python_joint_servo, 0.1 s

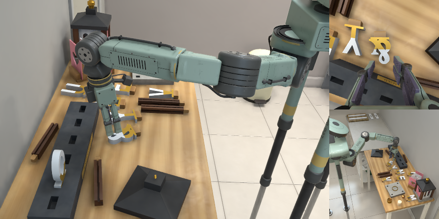R joints -54 107 97 84 -115 -91 -49, 753 101 869, -15 -6 -99, -36 93 0, 48. Torso joints 609. Base. Camera 673 947 1489, -7 -83 -55, -100 4 7
arm.servo_j([-0.942, 1.872, 1.689, 1.468, -2.011, -1.594, -0.858])
arm.gripper.move(0.048)
torso.move(0.609)
base.move(0.000, 0.000, 0.000)

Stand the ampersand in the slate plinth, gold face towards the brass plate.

arm.servo_j([-0.939, 1.857, 1.698, 1.472, -1.999, -1.588, -0.864])
